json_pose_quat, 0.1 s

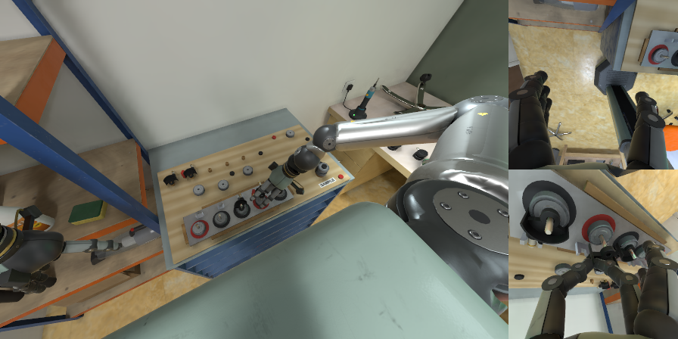R 403 -222 955, 26 39 -88, -60 78 17, 0, tips 0 -8 143, 23 78 145, 0 5 146, -23 79 144. L 347 312 1105, 0 0 -100, 0 -100 0, 126, tips 0 76 145, 23 -74 147, 0 -74 147, -23 -74 147. Base. Camera 119 -32 1550, 52 -25 -81, -43 -90 0
{"right": {"position": [0.403, -0.222, 0.955], "rotation": [0.190, -0.291, 0.925, 0.153], "gripper": 0.000, "thumb": [0.000, -0.008, 0.143], "index": [0.023, 0.078, 0.145], "middle": [0.000, 0.005, 0.146], "ring": [-0.023, 0.079, 0.144]}, "left": {"position": [0.347, 0.312, 1.105], "rotation": [0.000, -1.000, 0.000, 0.001], "gripper": 0.126, "thumb": [0.000, 0.076, 0.145], "index": [0.023, -0.074, 0.147], "middle": [0.000, -0.074, 0.147], "ring": [-0.023, -0.074, 0.147]}, "base": [0.000, 0.000, 0.000]}

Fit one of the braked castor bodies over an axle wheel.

{"right": {"position": [0.403, -0.221, 0.948], "rotation": [0.191, -0.291, 0.925, 0.153], "thumb": [0.000, 0.014, 0.130], "middle": [0.000, -0.030, 0.120], "ring": [-0.023, 0.079, 0.145]}, "left": {"position": [0.348, 0.313, 1.105]}}
